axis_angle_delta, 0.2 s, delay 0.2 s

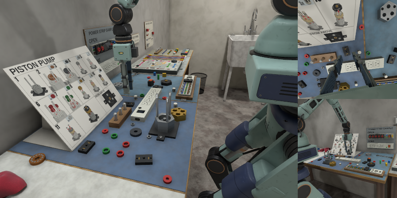R 530 -16 87, -1 0 -100, 24 -97 0, 39. Base. Camera 158 589 368, 37 -82 -44, -92 -40 -3

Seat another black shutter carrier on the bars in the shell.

position: 0.3 0.5 -1.8; rotation: 0.00 -0.28 0.96 1.6
base: 0.0 0.0 0.0
